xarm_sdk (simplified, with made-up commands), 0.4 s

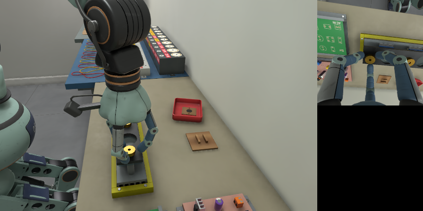R 249 -425 104, 1 0 -100, 66 75 0, 33, tips 0 -24 147, 21 12 146, -21 13 147. Base. Camera 142 -744 414, 41 75 -52, 88 -47 1
arm.set_servo_cartesian([248.8, -424.6, 103.5, 179.8, 0.4, 138.7])
arm.set_gripper_position(195)
arm.move_thumb(0.0, -24.5, 147.0)
arm.move_index(20.8, 11.7, 146.1)
arm.move_middle(-21.0, 12.6, 146.9)
base.move(0.0, 0.0, 0.0)

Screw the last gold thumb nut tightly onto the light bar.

arm.set_servo_cartesian([248.6, -424.7, 103.4, 180.3, 0.0, 186.9])
arm.set_gripper_position(114)
arm.move_thumb(0.0, -15.8, 146.5)
arm.move_index(15.0, 8.6, 146.7)
arm.move_middle(-14.1, 8.5, 146.5)
base.move(-0.1, 0.1, 0.0)
